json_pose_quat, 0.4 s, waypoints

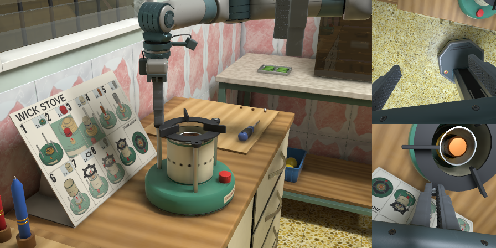R 694 -20 1051, 0 0 -100, -8 100 0, 10. L 435 274 1318, 0 0 -100, 0 -100 0, 128. Base. Camera 563 993 1455, 6 -92 -38, -100 -6 0
{"right": {"position": [0.694, -0.020, 1.051], "rotation": [0.002, -0.039, 0.999, 0.000], "gripper": 0.010}, "left": {"position": [0.435, 0.274, 1.318], "rotation": [0.000, 1.000, 0.000, -0.001], "gripper": 0.128}, "base": [0.000, 0.000, 0.000]}

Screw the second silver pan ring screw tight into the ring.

{"right": {"position": [0.694, -0.019, 1.049], "rotation": [0.002, 0.369, 0.929, -0.001], "gripper": 0.007}, "left": {"position": [0.436, 0.274, 1.318], "rotation": [-0.001, 1.000, 0.000, -0.001]}}
